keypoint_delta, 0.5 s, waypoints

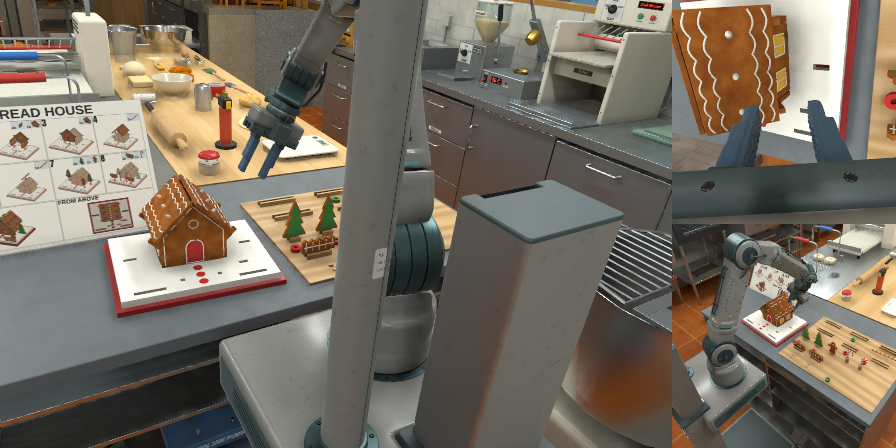R -139 410 1015, -40 90 -19, 79 45 42, 38. Base. Camera 603, 4 46 89, 100 -8 0

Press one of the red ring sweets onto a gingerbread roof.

R617545590549534523557505530 B500500500
